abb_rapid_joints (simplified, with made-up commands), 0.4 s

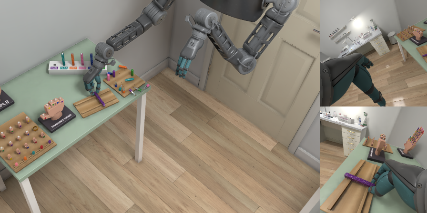R joints 6 20 8 74 29 -44 13, 564 -431 795, 13 27 -95, 91 -41 1, 2, tips 15 33 124, 16 59 126, 6 43 74, -10 40 65. L joints 25 -9 -37 120 -16 -115 29, 460 -3 1138, 0 0 -100, -100 0 0, 96, tips 15 12 123, 21 -106 124, 4 -106 125, -13 -107 122. Torso joints 467. Base. Camera 1614 468 2301, -58 -29 -76, -51 85 7
T_ROB_R: MoveAbsJ [6.3,20.4,8.2,73.9,28.8,-44.0,12.5], v10, fine, tool0;
T_ROB_R: g_MoveTo 2.5;
T_ROB_R: Set_thumb [15.0,33.5,124.5];
T_ROB_R: Set_index [15.6,58.8,125.8];
T_ROB_R: Set_middle [6.4,43.2,73.8];
T_ROB_R: Set_ring [-9.8,40.1,65.3];
T_ROB_L: MoveAbsJ [25.3,-9.2,-36.8,119.6,-15.7,-114.7,28.6], v10, fine, tool0;
T_ROB_L: g_MoveTo 96.0;
T_ROB_L: Set_thumb [15.0,12.0,123.1];
T_ROB_L: Set_index [21.1,-105.7,124.2];
T_ROB_L: Set_middle [4.0,-106.2,125.3];
T_ROB_L: Set_ring [-12.6,-106.9,121.5];
Set_torso [467.2];
Set_base [0.0,0.0,0.0];

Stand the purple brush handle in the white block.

T_ROB_R: MoveAbsJ [5.5,20.8,8.9,82.2,26.4,-51.0,16.6], v150, fine, tool0;
T_ROB_R: g_MoveTo 0.5;
T_ROB_R: Set_thumb [15.0,36.2,123.4];
T_ROB_R: Set_index [15.4,57.5,125.2];
T_ROB_R: Set_middle [6.4,43.2,71.8];
T_ROB_R: Set_ring [-9.8,40.1,63.9];
